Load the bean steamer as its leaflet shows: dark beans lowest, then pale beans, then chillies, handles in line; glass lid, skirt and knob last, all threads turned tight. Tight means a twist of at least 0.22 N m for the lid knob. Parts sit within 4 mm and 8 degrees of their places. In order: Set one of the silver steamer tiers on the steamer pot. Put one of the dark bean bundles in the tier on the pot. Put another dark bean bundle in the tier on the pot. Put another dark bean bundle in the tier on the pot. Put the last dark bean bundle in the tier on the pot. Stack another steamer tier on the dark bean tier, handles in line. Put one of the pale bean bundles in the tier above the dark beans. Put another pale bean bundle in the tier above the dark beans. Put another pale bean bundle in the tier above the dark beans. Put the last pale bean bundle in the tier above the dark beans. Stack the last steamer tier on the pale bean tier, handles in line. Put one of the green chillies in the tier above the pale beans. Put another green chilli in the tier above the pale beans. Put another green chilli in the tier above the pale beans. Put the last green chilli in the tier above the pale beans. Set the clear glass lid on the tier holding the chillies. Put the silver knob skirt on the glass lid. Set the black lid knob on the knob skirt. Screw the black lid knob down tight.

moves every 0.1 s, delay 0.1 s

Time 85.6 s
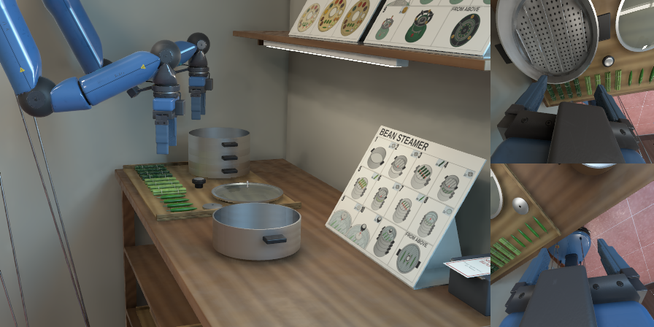C513 R451583662500600500492500400094e376549651 L462583792500600500492500400094e390547766

hold
B501497502
B503490507
B507479515
B510468522
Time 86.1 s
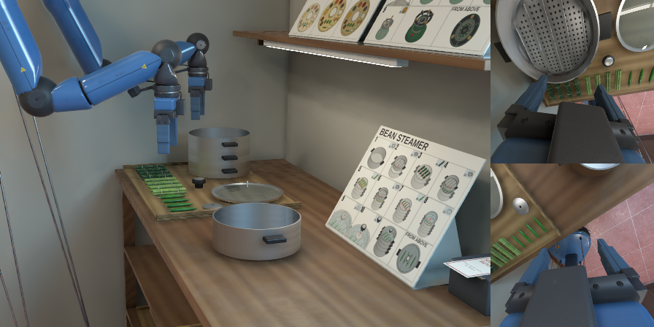C513 R453583662500600499494499400094e378549647 L461583792500600500494500400094e389547763

R501501495 B513459529
B516452534
B519446538
B520442541
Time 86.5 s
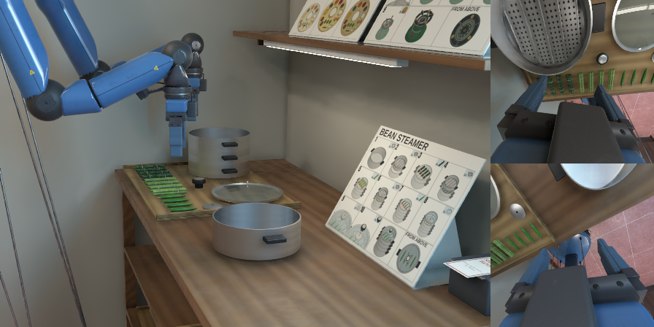C513 R462583652500600500504500400094e389549632 L457583782500600500504500400094e388547748

B521439544
B522438545
B522439545
B521442543
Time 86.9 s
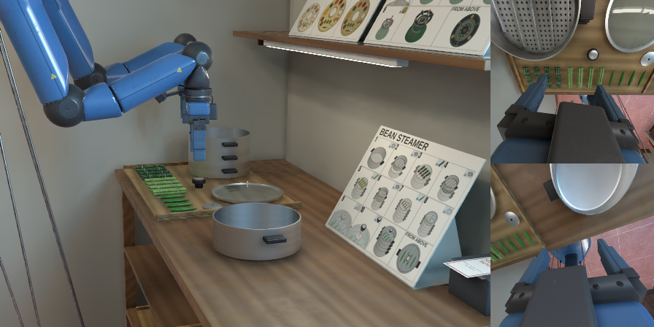C513 R474583644500600500516500401094e401549617 L453583773500600500516500401094e389547732

B519446539
B516451535
B514457531
B511466525
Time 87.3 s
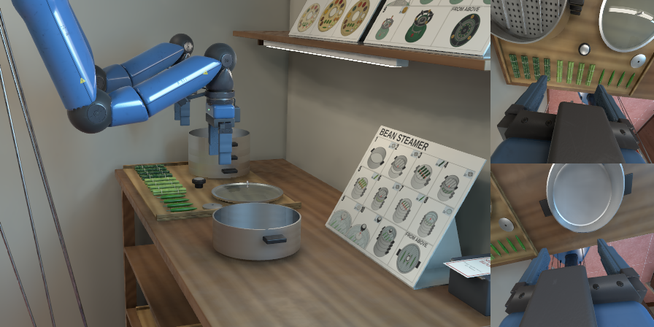C513 R487584637500600500527500404094e418549601 L451583762500600500527500404094e392547714

L498500502 B508476518
B504486510
hold
hold
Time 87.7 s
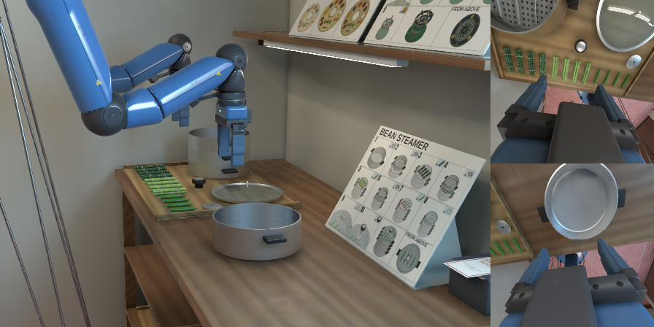C513 R492584634500600500532500405094e427549595 L450583758500600500532500405094e394547706

R496499493501502497500 L500499506500503500460 B500500500
R495499481503503494500 L504497509500507500460
R494500465502505494500 L508494512500511500460
R492501453500507496500 L511492515500514500460
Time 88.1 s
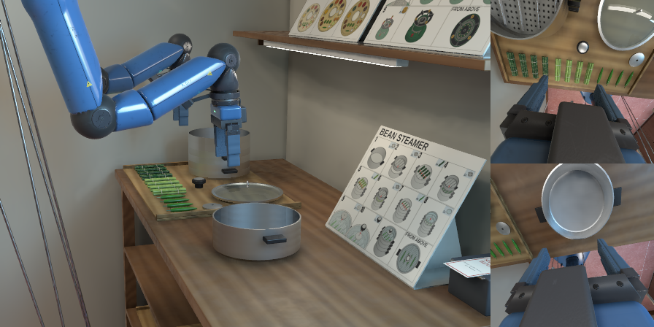C513 R490583630506600502529501404094e423551592 L451583762500600500525500403083e395546707

R489501447499509497500 L512492517500516500460
R488500447499509497500 L511493519500516500470
R487499448498509498500 L510494520500516499500
R486499448497509498500 L509494519500517499500
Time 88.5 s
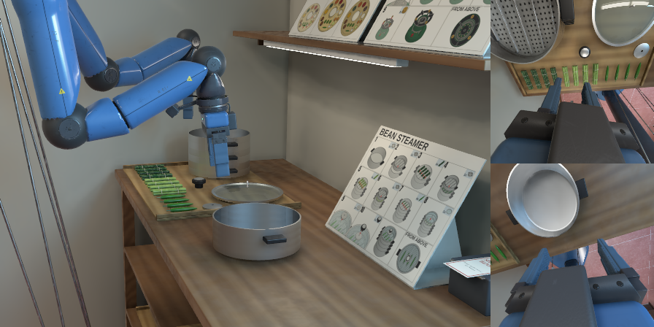C513 R485583603511599500514499401094e408554581 L457579770500600500498500400031e402540716

R487500447497509499500 L508495517500517500500
R488500445498509500500 L508495514501516500500
R488500445498509500500 L508495512501516500500
R487500446498508500500 L508495512500516500500
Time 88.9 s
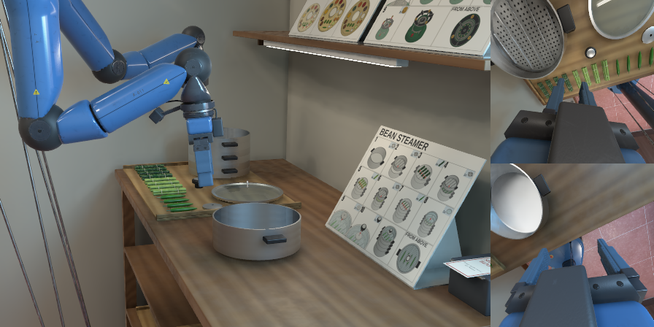C513 R479583580512599496501496400094e398554578 L460577777500600500473500404031e406535721

R487500446498508500500 L508495514500514500500
R487500446498509500500 L509495516500511500500
R487500446498509500500 L509495516500506500500
R488500446498509500500 L508495514
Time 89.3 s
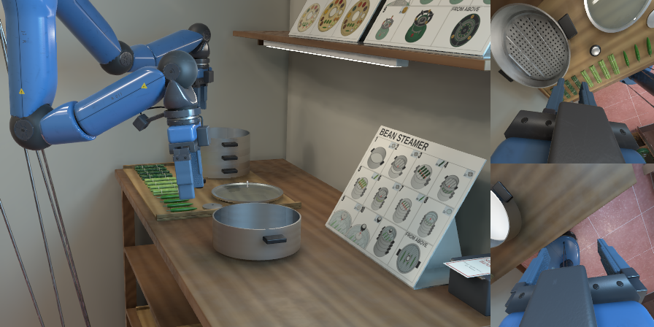C513 R474583559511599494489495401094e396554580 L463575783500600499457499410031e409531725

R488500446498509499500 L505497508
R488500446498509499500
R488500447499508498500
R489499451499507498500 L499499500
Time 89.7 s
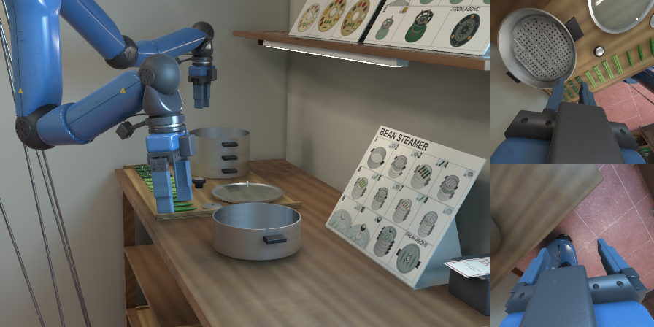C513 R468583533513599491475494403094e399554580 L465574786500600500457499410031e411527728

R491500463498506499500
R495500475498504499500
R498499487499502500500
R500499495
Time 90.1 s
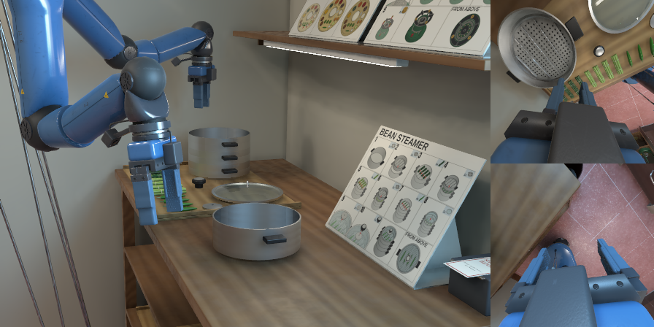C513 R466583521514598488469493405094e402554578 L465574786500600500457500410031e411527728

hold
hold
R500500500 L500500499
R500505500e499505501 L500504499e499506499
R500513500e499513500 L500512500e499514500
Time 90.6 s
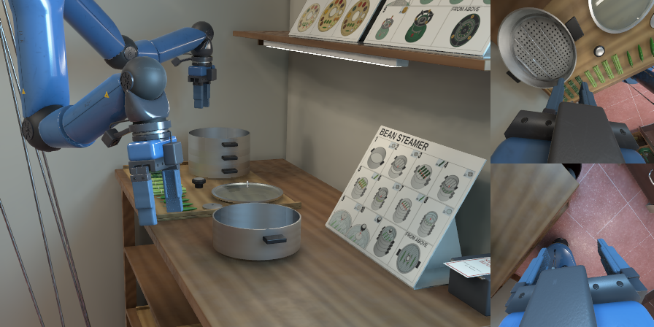C513 R466583521513598488468493405094e403555577 L465574786500600500457500410031e411528728

R500520500e499520500 L500520500e499520500
R500524500e499521501 L500525501e499522500
R500525500e498521502 L500526500e499522499
R500522500e499520501 L500522500e499521499
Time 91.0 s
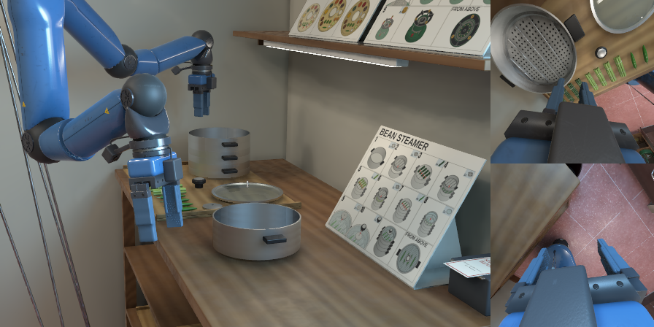C513 R466591521513598488469493405094e402562577 L465583786500600500457500410031e411535728

R500519500e500520500 L500519500e500521500
R500516500e501520499 L500515500e500520500
R499509500e501516499 L500509500e500516500
hold
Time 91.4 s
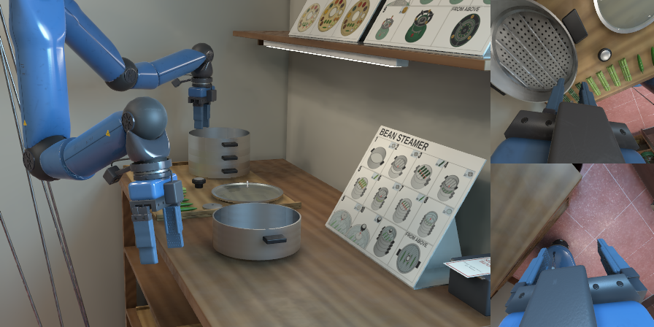C513 R466600521513598488468493405094e402571577 L465592786500600500457500410031e411544728

hold
hold
R500501500
hold
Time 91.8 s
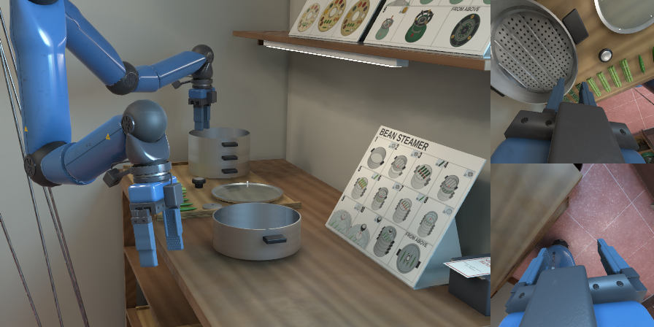C513 R466601521513598488469493405094e403573577 L465592786500600500457500410031e411545728

L502503498500501500500
L506509494500502499500
L506515493
L503518496
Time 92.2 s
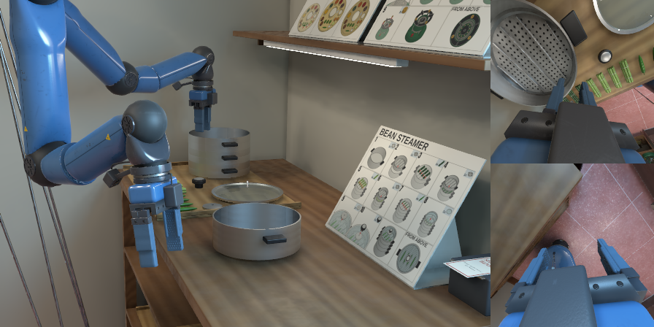C513 R466601521513598488468493405094e403573577 L466594785500600500456500410031e411546727

L501519499
L501518500
L500516500501500500500
L500514500
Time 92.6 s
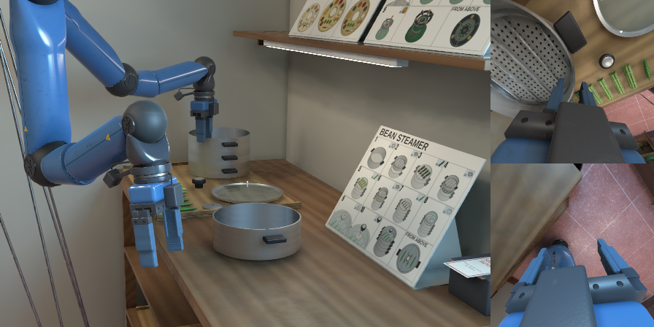C513 R466601521513598488469493405094e403573577 L467602784500600499456500410031e411546727

L500510499
hold
hold
hold
